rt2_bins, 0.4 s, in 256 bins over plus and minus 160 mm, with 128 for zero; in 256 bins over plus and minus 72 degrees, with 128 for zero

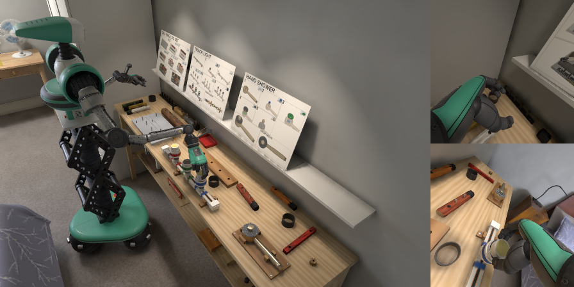R 376 -675 148, -1 0 -100, -11 -99 0, 43, tips 15 18 124, 24 75 126, 6 78 126, -11 43 56, -22 42 51. L 500 342 213, 72 -28 -64, -36 -93 0, 52, tips 15 -13 124, 24 -81 125, 6 -80 125, -10 -41 66, -21 -39 60. Base. Camera -176 -1620 1096, 45 68 -58, 83 -55 1

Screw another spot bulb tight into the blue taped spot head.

0 126 129 128 128 128 202 122 128 127 128 128 129 128 128 128 128 129 125 134 128 127 131 128 128 128 128 128 128 117 128 128 128 128 128 128 128 128 128 128 128 128 128 128 128 128 128 128
